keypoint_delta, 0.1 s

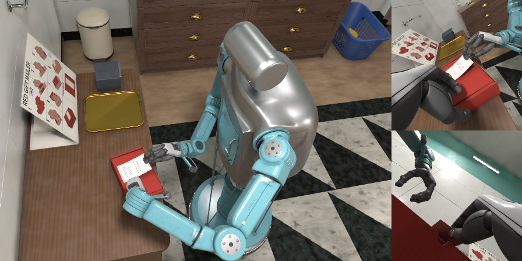R -86 1140 736, -86 24 -44, -21 -97 -11, 0, tips 13 42 124, 17 51 125, 4 53 125. L -92 1107 569, 16 98 8, 48 0 -87, 36, tips 15 -21 125, 21 -72 126, 4 -72 125. Base. Camera 1234, 7 78 62, 100 -8 0

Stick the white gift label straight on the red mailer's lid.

R500503500t501519492i503483493m500497499 L483503531t500500500i500500500m500500501 B500500500
